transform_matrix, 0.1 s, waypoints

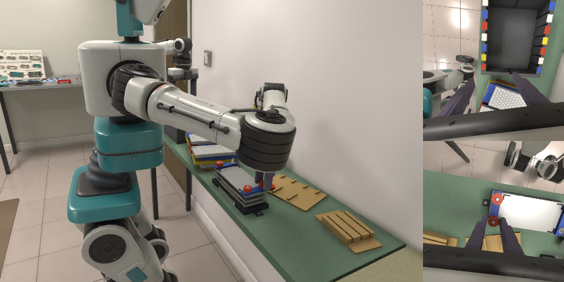R 393 -239 86, -1 0 -100, -13 99 0, 31. L 301 335 177, 0 0 -100, 94 35 0, 91. Base. Camera 2 -863 500, 32 87 -37, 94 -33 2
right matrix: -0.991 -0.134 -0.006 0.393 -0.134 0.991 0.000 -0.239 0.006 0.001 -1.000 0.086; gripper: 0.031
left matrix: -0.352 0.936 -0.001 0.301 0.936 0.352 0.004 0.335 0.004 0.000 -1.000 0.177; gripper: 0.091
base: 0.000 0.000 0.000

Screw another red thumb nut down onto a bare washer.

right matrix: -0.825 -0.565 -0.006 0.393 -0.565 0.825 -0.003 -0.239 0.006 0.001 -1.000 0.086
left matrix: -0.347 0.938 -0.001 0.300 0.938 0.347 -0.001 0.336 -0.001 -0.001 -1.000 0.176
